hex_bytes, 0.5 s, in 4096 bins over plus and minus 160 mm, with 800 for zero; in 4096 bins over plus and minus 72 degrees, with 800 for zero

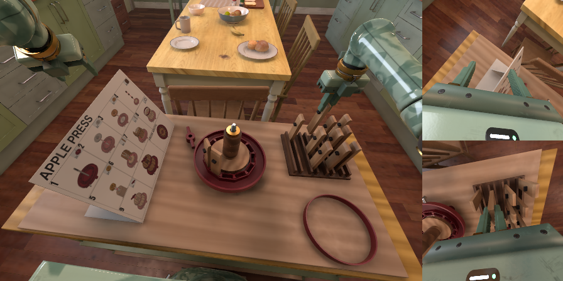R 378 389 448, 0 100 1, 100 0 -3, 11. L -366 262 442, -18 82 54, 95 -1 32, 72. Base. Head 7 52. Camera 597, 0 78 62, 100 0 0

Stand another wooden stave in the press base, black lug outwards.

86053D3B48007F88A2FFF800800800800800800580800800800800800
